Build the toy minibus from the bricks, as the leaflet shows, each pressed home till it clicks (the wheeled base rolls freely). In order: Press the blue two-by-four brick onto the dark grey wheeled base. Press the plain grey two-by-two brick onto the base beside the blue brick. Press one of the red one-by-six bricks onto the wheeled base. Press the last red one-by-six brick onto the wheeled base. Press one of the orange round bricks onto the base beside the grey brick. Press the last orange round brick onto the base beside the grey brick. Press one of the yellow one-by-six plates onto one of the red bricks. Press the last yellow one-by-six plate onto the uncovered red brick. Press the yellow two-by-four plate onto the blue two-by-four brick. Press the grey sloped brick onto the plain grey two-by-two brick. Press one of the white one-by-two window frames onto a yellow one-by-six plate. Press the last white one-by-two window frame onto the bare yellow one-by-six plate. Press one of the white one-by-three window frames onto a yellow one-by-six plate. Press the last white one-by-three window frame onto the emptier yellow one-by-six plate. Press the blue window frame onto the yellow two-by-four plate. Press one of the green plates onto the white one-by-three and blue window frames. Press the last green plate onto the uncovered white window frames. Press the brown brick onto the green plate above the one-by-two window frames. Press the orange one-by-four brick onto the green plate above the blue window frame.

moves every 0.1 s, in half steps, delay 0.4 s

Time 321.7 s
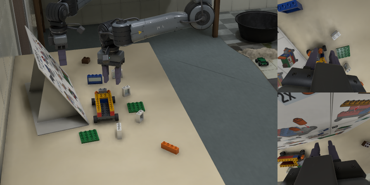C530 R415703660500600500477500597029e464637736 L467714637500600499593500463040e549644632

L523504518500534500500
L523504518500534500500
L518504514502532499500
L513506508502526499500
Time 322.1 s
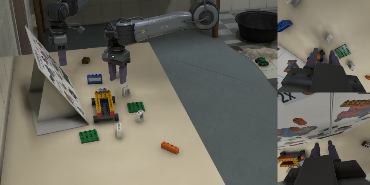C530 R415703660500600500477500597029e464637736 L473714641500600500580500440037e553643630

L508514507500514500500
L508520507
L506514501
hold
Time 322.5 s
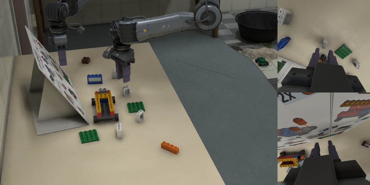C530 R415703660500600500477500597029e464637736 L477715644500600500562500421030e555642626

hold
L498500501
hold
L500510503
